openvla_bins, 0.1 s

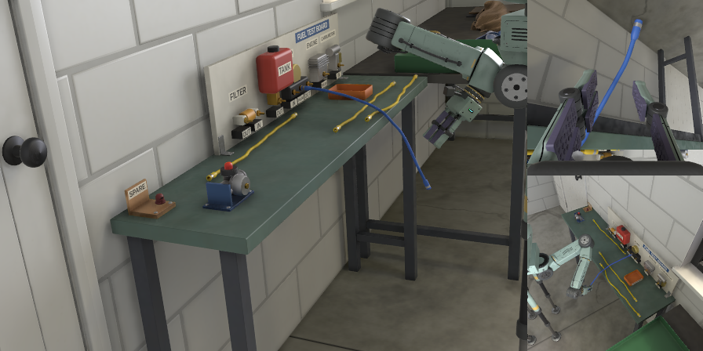R 501 -107 1964, -61 77 20, 22 40 -89, 40. Base. Camera 1361, -9 -93 -35

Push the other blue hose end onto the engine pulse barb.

135 143 128 115 141 136 85 128 128 128
